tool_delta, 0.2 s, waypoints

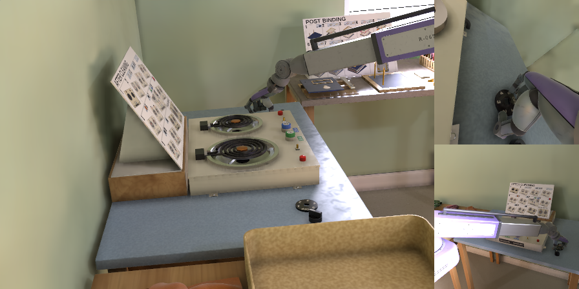R 112 661 1777, 0 100 0, -81 0 59, 22, tips 16 18 107, 16 79 106, 6 32 75, -8 29 68, -17 30 60. Base. Camera 662, -3 39 92, 100 8 0

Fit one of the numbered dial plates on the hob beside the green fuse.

R500501499500500500485t501511497i502487496m501500496r500500495l500500497
